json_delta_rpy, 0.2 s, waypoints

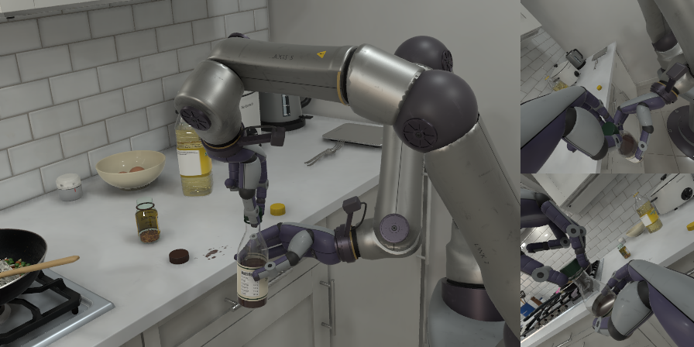R 447 63 1009, 78 56 -26, 58 -81 1, 42, tips 17 19 137, 25 77 138, 6 79 137, -14 79 134. L 438 60 1104, 0 0 -100, 9 100 0, 20, tips 24 -31 136, 24 -69 138, 5 -67 137, -11 -28 71. Camera 286 935 1505, 14 -92 -35, -99 -13 -7

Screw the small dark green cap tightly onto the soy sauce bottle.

{"right": {"position": {"x": -0.2, "y": -0.4, "z": 0.9}, "rotation": {"roll": 0.3, "pitch": 0.1, "yaw": 0.8}, "grip": 0.26, "thumb": {"thumb_x": 3.4, "thumb_y": 35.2, "thumb_z": -10.1}, "index": {"index_x": -0.9, "index_y": -16.5, "index_z": -4.4}, "middle": {"middle_x": 0.0, "middle_y": -11.0, "middle_z": -2.8}, "ring": {"ring_x": -1.0, "ring_y": -4.5, "ring_z": -0.8}}, "left": {"position": {"x": -0.3, "y": 0.2, "z": -0.5}, "rotation": {"roll": 0.0, "pitch": 0.0, "yaw": -0.7}, "grip": 0.22, "thumb": {"thumb_x": -3.0, "thumb_y": 2.0, "thumb_z": 0.0}, "index": {"index_x": -0.1, "index_y": -0.3, "index_z": -0.2}, "middle": {"middle_x": 0.0, "middle_y": -1.2, "middle_z": 0.0}, "ring": {"ring_x": 0.1, "ring_y": 0.0, "ring_z": -0.2}}}
